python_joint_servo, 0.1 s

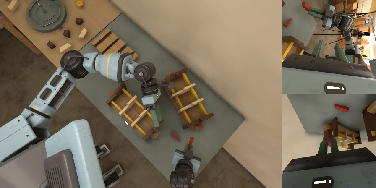R joints 89 52 -68 119 52 -69 30, 554 -185 169, 62 25 -75, -54 83 -17, 11. L joints 107 30 -74 84 -41 68 3, 492 -6 321, -30 -85 -43, -54 -22 81, 41. Torso joints 453. Base. Camera 385 -32 1137, 14 19 -97, 81 -59 0
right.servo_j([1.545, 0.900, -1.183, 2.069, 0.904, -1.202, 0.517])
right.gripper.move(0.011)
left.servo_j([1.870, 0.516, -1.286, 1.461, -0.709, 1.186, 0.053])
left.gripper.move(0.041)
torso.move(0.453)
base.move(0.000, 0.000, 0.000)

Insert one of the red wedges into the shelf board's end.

right.servo_j([1.582, 0.920, -1.180, 2.152, 0.945, -1.169, 0.428])
right.gripper.move(0.000)
left.servo_j([1.865, 0.532, -1.288, 1.481, -0.708, 1.156, 0.089])
torso.move(0.454)
